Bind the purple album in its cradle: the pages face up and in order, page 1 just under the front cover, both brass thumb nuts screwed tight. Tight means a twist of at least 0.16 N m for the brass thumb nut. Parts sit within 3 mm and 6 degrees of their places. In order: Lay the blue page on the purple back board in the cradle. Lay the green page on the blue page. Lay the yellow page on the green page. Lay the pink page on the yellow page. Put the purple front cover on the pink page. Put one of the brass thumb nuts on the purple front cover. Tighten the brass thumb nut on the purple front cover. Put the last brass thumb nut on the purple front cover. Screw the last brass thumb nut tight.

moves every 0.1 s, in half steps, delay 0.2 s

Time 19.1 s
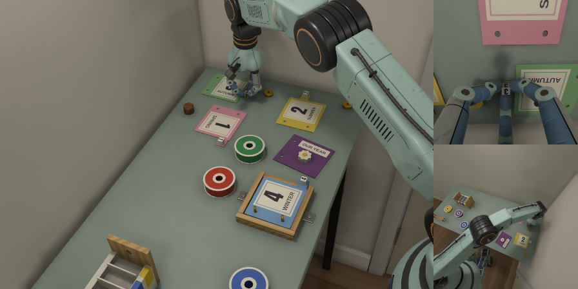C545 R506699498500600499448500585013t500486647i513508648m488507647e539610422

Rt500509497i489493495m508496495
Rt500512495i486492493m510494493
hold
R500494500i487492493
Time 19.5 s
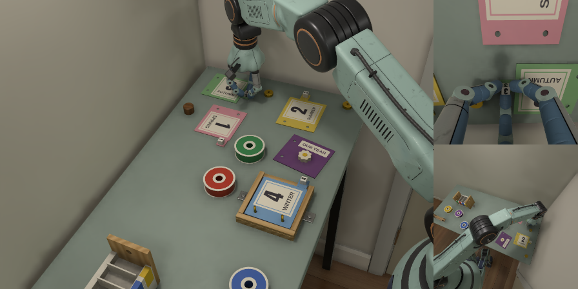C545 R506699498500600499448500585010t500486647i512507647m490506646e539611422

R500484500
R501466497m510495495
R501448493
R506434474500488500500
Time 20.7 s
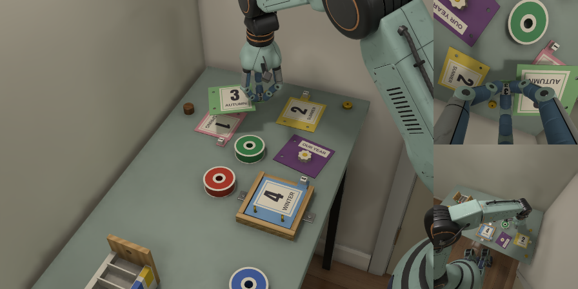C545 R515678463499600499406499533009t500487647i511508647m490505646e546575393

R528500389500436500500
R531500390497434499500
R531504390497434499500
R527510399498440501500
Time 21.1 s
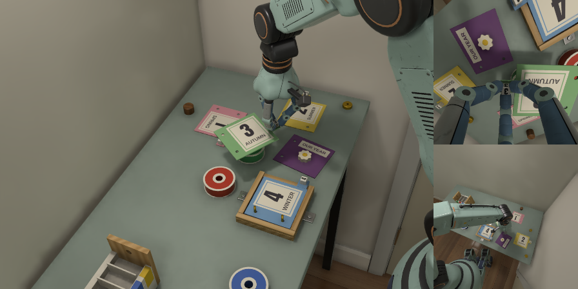C545 R521679439499600499401498485009t500487647i511508647m490505646e552565376

R523518412498450501500
R517526436498464501500
R510532465500478500500t500511494i485489490m511495494
R504526486500490500500t500509495i487490492m509497495
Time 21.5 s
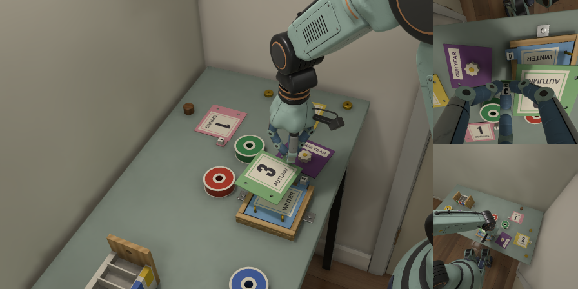C545 R525682421498600498413498451009t500487647i511508647m490505646e557561366

R500514496m509497496
hold
hold
hold
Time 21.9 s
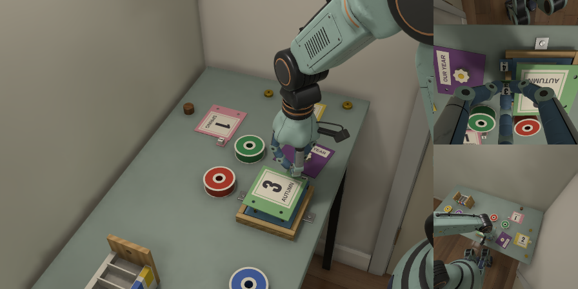C545 R526686418498600498416497445010t500487647i511508647m490506646e556561365

R500502504495498498500
R498506505492496498500
R498508505492496498500
R499508503495496498500
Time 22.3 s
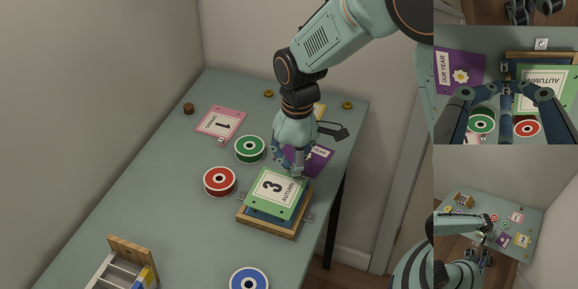C545 R526686418499600495417496444010t500487647i511508647m490506646e555562367

R501508502
R500508500
R500508500
R500506500
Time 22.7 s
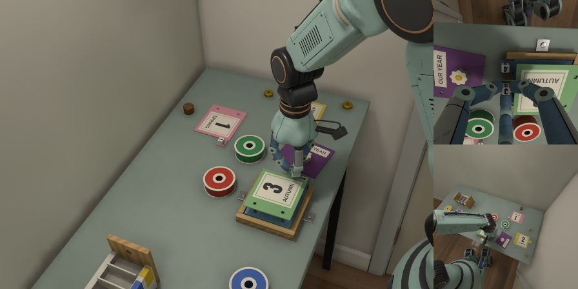C545 R526688418500600492418495443010t500487647i511508647m490506646e554563370

R500508500
R500510500
R500510500
R500510500
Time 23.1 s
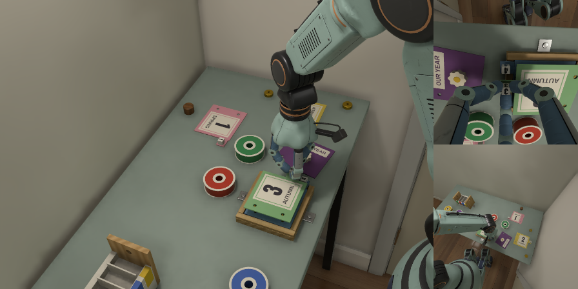C545 R526690418500600492418496443010t500487647i511508647m490506646e553563371

R500510500
R500510500
R500510500
R500510500
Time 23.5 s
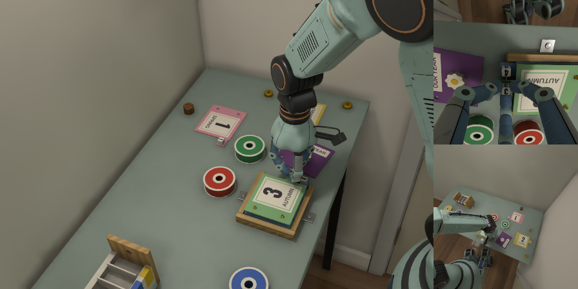C545 R526692418500600492418496443010t500487647i511508647m490506646e552564372

hold
R500502500
hold
Rt499510496i486490491m508497496
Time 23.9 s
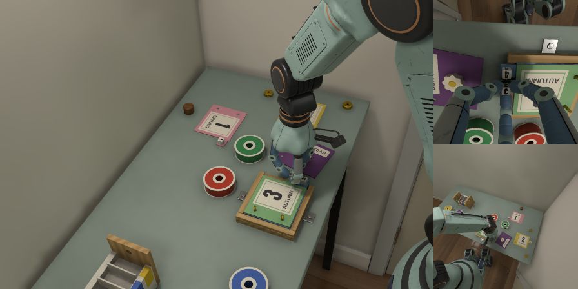C545 R526694418500600492418496443010t500487647i511508647m490506646e551565373

Rt499507497i489492494m506497497
Rt500502499i496497498m502499499
R500498500t500499500i501500500m499501500
R500496500t500497500i503502500m497502500
R500496500t500495500i504502500m496503500
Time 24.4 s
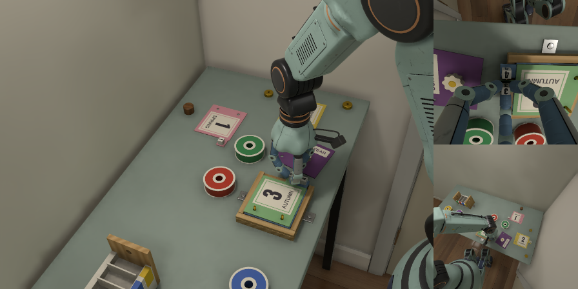C545 R526694418500600492418496443012t500486647i512508648m489506647e551564373

R500490500t500490499i509504499m492505500
R501480502t500494499i507503499
R503464510t500497500i504501499
R505450527
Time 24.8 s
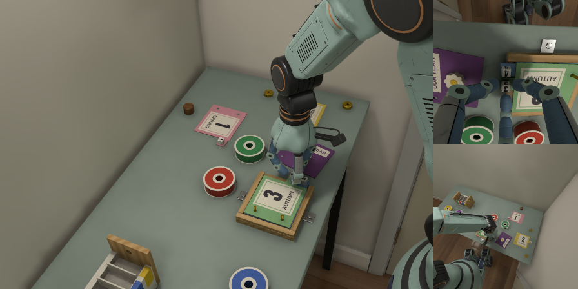C545 R526692418500600492418496443025t500478647i518511647m484509647e552564372

R511448558
R519458588502500499500
R524476606504502498500
R526490614504502500500
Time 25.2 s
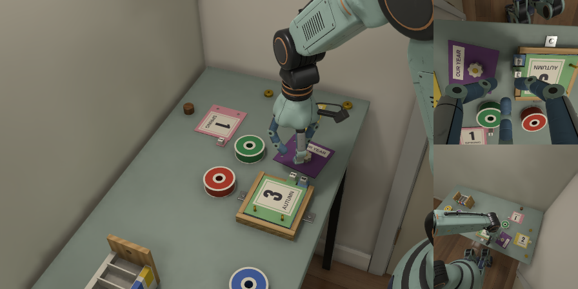C545 R529681430500600493418496443030t500477647i520512646m480511647e555563373

R526498614504502500500
R527502615
R527502615504502500500
R526502614
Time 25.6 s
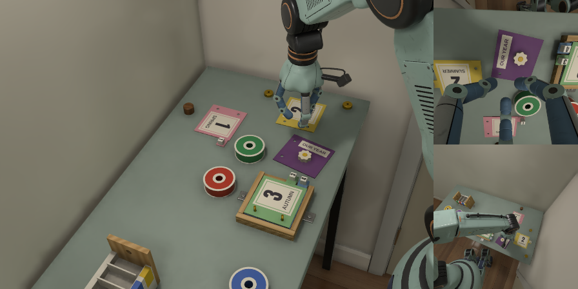C545 R535679455500600494417497444030t500477647i520512646m480511647e554569388

R523504613506500499500
R525510612506500499500
R521522596504502500500
R515534574504502500500
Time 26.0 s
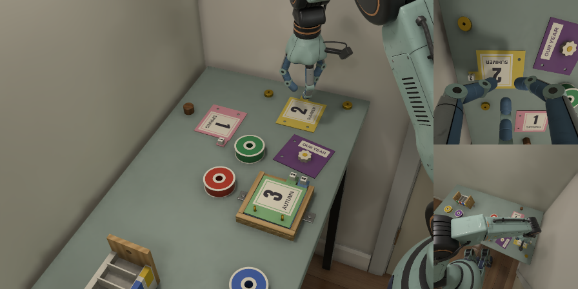C545 R541680480500600497417499444030t500477647i520512646m480511647e555579405

R508538544
R504536520
R501522506
hold
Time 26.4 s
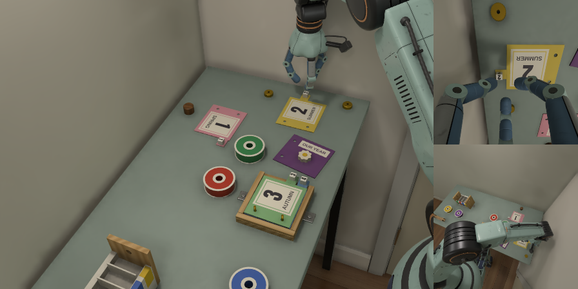C545 R543688491501600498416500445030t500477647i520512646m480511647e555587414

hold
hold
R500510504
R503522510
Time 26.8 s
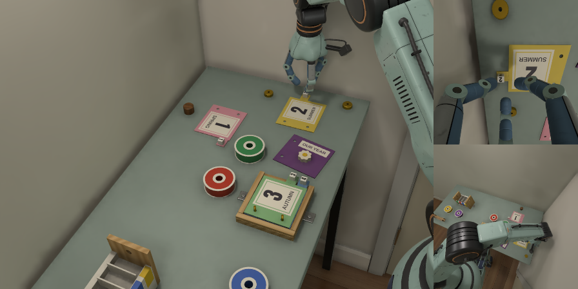C545 R543689491501600499416500445030t500477647i520512646m480511647e555588414

R503530510
R504532507
R502528504
R501522502503500501500
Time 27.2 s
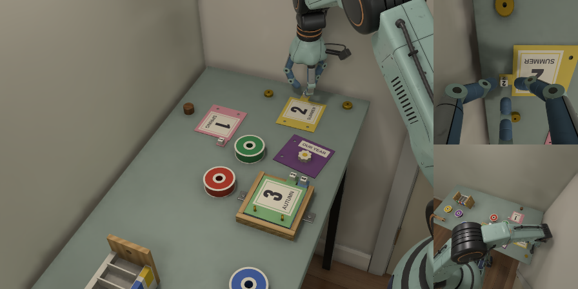C545 R544694493501600499416500445030t500477647i520512646m480511647e555590417

R501516502
R500510500500500500500
R500506500
R500502500
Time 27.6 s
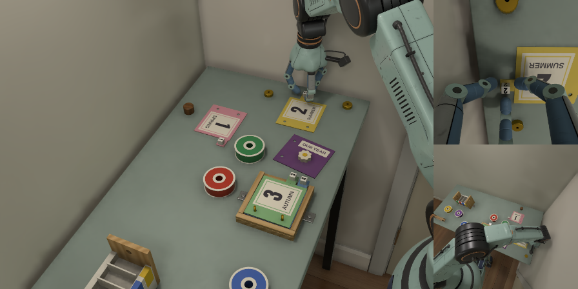C545 R544698493500600500416500445030t500477647i520512646m480511647e555592418

hold
hold
Rt500506500i496498500m504497500
hold
Rt500506500i496498500m505497500
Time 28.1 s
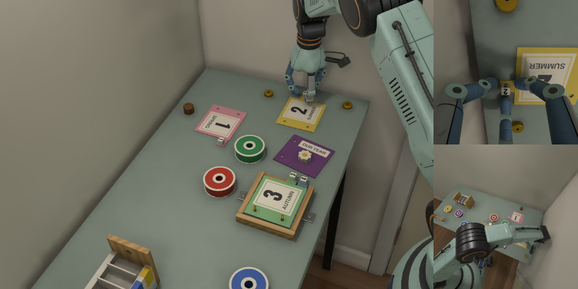C545 R544699493500600499416500445028t500478647i519511646m481511647e555593419

Rt500506500i496498500m505498500
Rt500506500i496498500m505498500
Rt500506500i496497500m505497500
Rt500501500i500499500m505497500
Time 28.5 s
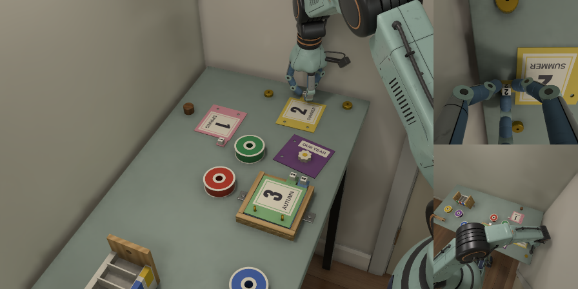C545 R544699493500600499416500445015t500487647i515509647m487508647e555593419

Rt500504498i496497498m504497498
Rt500508495i490494494m510494493
Rt500510495i488493494m510494493
R500494500
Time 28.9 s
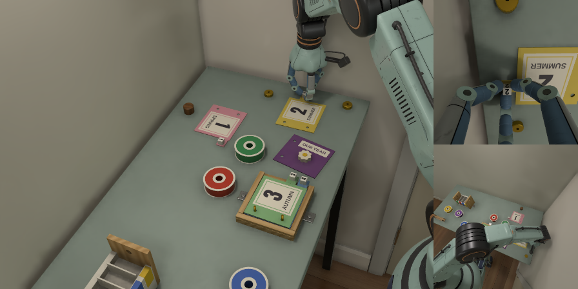C545 R544699493500600499416500445011t500488647i514508647m489506647e555592419

R500482500t500508496
R499464498i489493494
R498444492
R491430471
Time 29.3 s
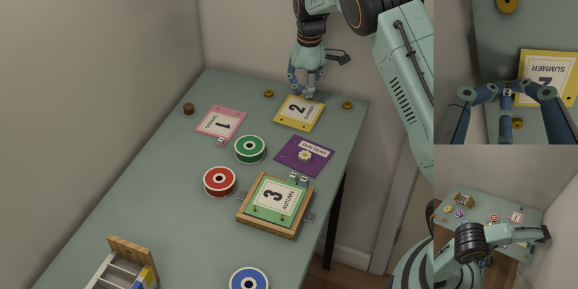C545 R544695493500600500416500445011t500489646i513508646m489506646e555591417

R481424440t500509495m511495494
R473436412i488492493m512495493
R469464394497500499500t500510495i487491492m513495493
R464488385t500511494i486490491m514494492
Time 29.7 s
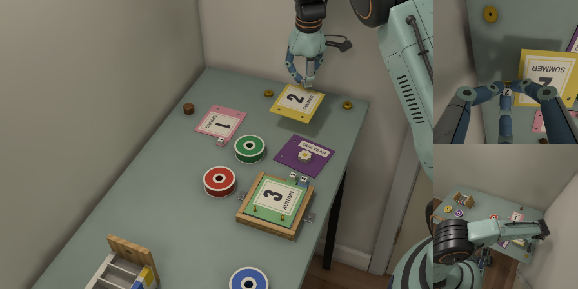C545 R540680481500600500416500445010t500489646i513508646m489506646e555579404

R463498383
R463500379496500502500
R464500381
R465500382
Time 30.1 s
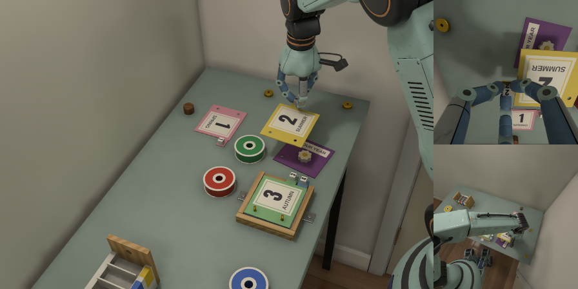C545 R532678456500600499416500445010t500489646i513508646m489506646e553568386

R464502381
R466510388496500500500
R471520406
R480528434
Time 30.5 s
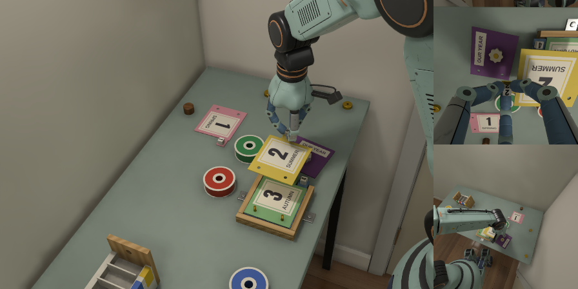C545 R525678433500600499416499445010t500489646i513508646m489506646e554563373

R487534464
R494528485
R498514496
hold
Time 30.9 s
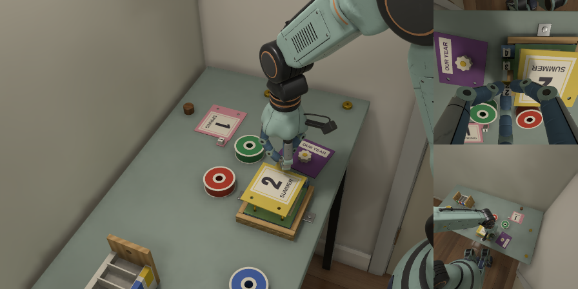C545 R521685421500600497416499445010t500489646i513508646m489506646e554562368

hold
R501504502498496501500
R502508504496492500500
R502510504496490500500t500511495i486489491m515495492
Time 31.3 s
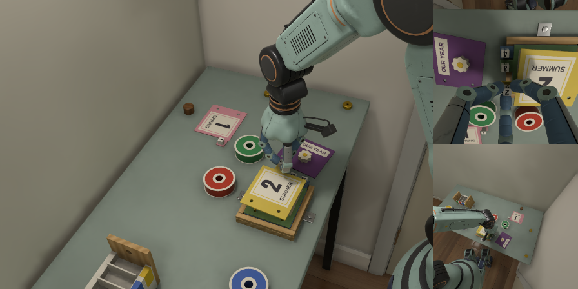C545 R521686421500600497417498444010t500489646i513508646m489506646e553563369

R501510502496492500500
R500510500
R498508501
R500506500
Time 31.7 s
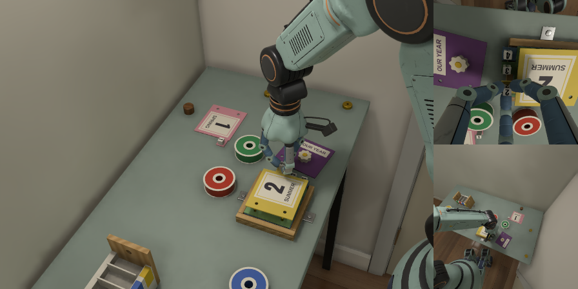C545 R521688421500600494420496440010t500489646i514508646m490507646e552564371

R500506500
R500508500
R500510500
R500512500
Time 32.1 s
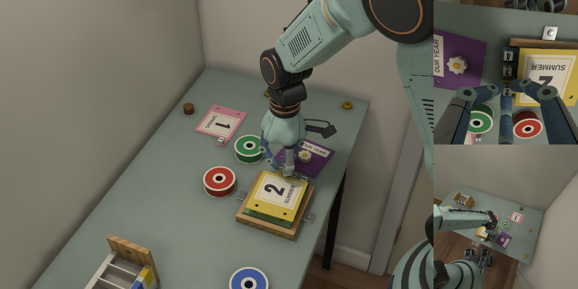C545 R521690421500600494420496440010t500489646i514508646m490507646e551564372

R499512498
R500512500
R500512500
hold
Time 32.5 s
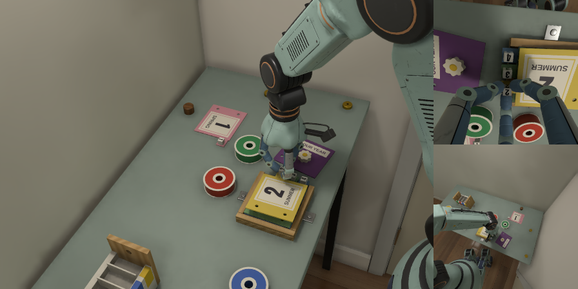C545 R521692421500600494420496440010t500489646i514508646m490507646e550565374

hold
hold
R500484500
R500468500
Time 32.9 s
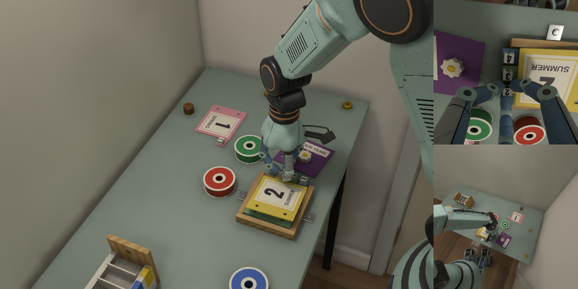C545 R521693421500600494420496440010t500489646i514508646m490507646e549566374

R502468499
R502476499
Ri485490491m513495493
R498496501
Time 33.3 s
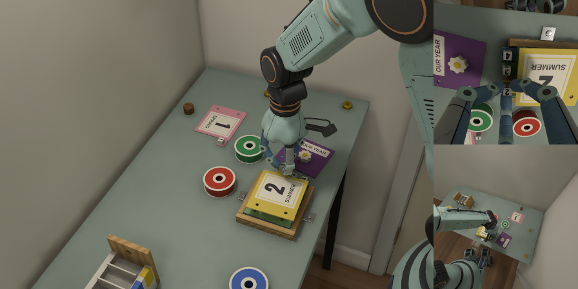C545 R521687421500600494420496440010t500489646i514508646m490507646e552564371

hold
R500500500
hold
R500502500502502499500
R498504501504504498500
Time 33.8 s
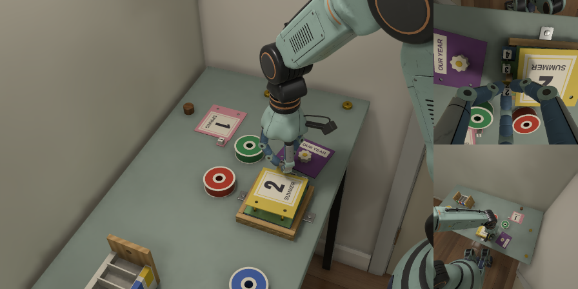C545 R521686421500600494420496440010t500489646i514508646m489507646e552563370

R498506501503504496500
R500506500503504496500
R500506500
R500506500
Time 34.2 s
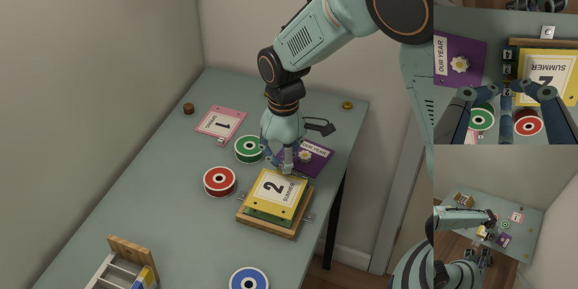C545 R521688421502600496418499442010t500489646i514508646m489507646e552564370

R500508500
R500508500
R500508500
R500510500
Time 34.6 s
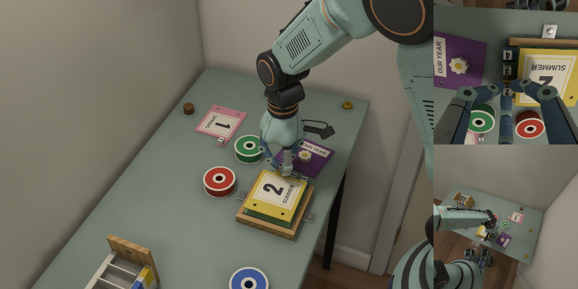C545 R521689421502600496418499443010t500489646i514508646m489507646e551564371

R500512500
R500512500
R502512499
R502510499
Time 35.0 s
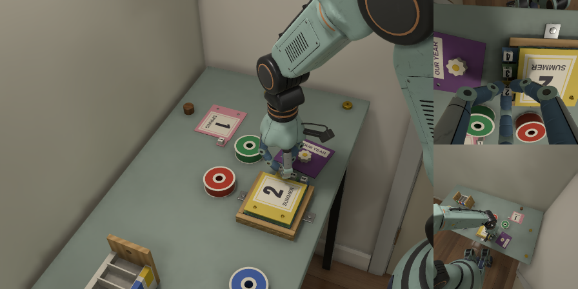C545 R521691421502600496418499443010t500489646i514508646m489507646e550565373

R500506500
hold
Rt501511494i484490490m512495493
R500500500t501511494
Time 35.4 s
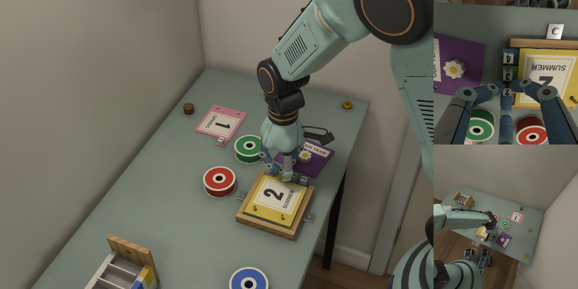C545 R521693421502600496418499443010t500489646i514508646m489507646e549565373

Rt501508496i488492493m509496495
Rt500503499i496497498m504499499
R500498500t500499500i501500500m499500500
R500496500t500497500i503501500m498502500
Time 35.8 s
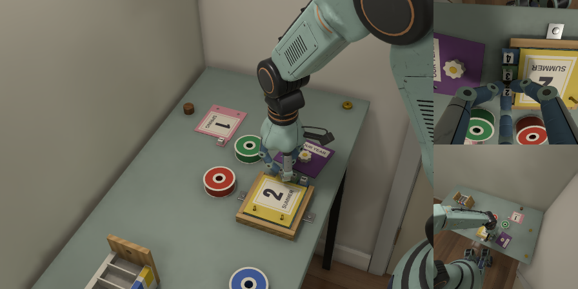C545 R521693421502600496418499443011t500489646i514509646m489507646e549565373

R500496500t500495500i504502500m496502500
R500492500t500490500i507503500m493504500
R498482501500502500500t500492500i504502500m494503500
R494466506500506500500i501500500
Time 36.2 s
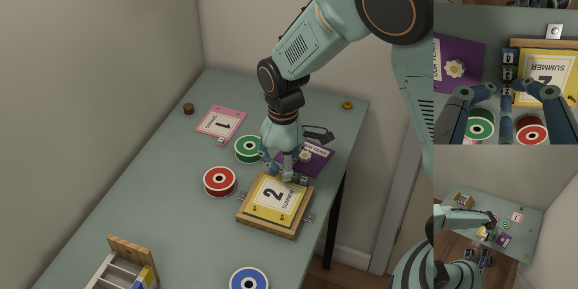C545 R521692421502600496418499443021t500483647i518511647m485509646e550565373

R485454515500512500500t500499500
R467452532500528500500
R451458548502546499500
R440474558502554499500
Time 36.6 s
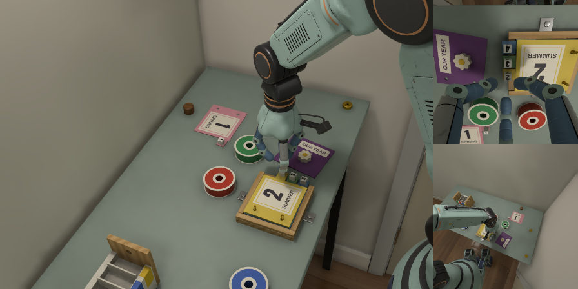C545 R517683425501600496412499453028t500478647i519511647m481511646e551564371

R438488561502558499500
R436496562502558499500
R435500561504558500500
R437506560504560500500
